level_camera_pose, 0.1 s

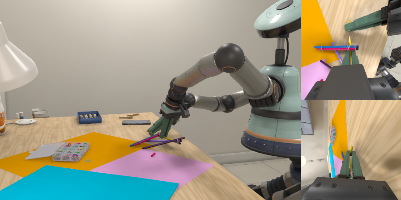R 6 388 1434, -71 50 -49, 39 86 31, 7. L 54 383 1364, -23 92 30, 79 0 61, 7. Camera 417, 0 17 98, 100 0 0
R501597609429550451539586531007 L514596591477592530579500561007

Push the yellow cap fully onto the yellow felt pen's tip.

R501597609429550451539586531000 L514596591477592530579500561000
